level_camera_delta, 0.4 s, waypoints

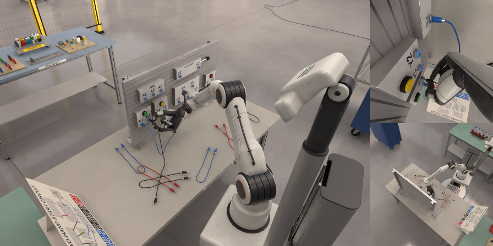R -173 908 1136, -96 -9 -27, -6 99 -10, 0, tips 25 52 154, 26 79 157, 10 64 89, -14 61 79, -31 59 72. Base. Camera 1093, 0 63 78, 100 -1 0

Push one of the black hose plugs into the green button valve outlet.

R500500500499501499500t502517491i503484490m500499501r500500500l501500501 B500500500
